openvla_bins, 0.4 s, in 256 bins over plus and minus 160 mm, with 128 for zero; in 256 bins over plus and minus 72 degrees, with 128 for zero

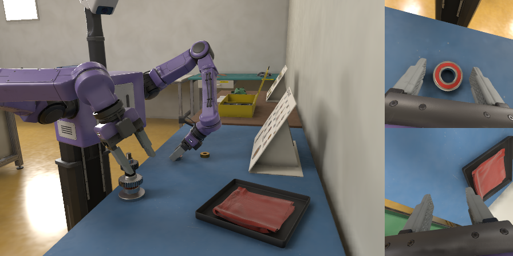R -129 78 730, 41 84 36, 69 -55 47, 58. L -69 108 1268, -68 66 33, 20 -28 94, 77. Base. Camera 466, -2 -96 -27

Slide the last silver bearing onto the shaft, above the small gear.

128 128 128 128 128 128 158 128 128 128 127 128 128 101 128 128 128
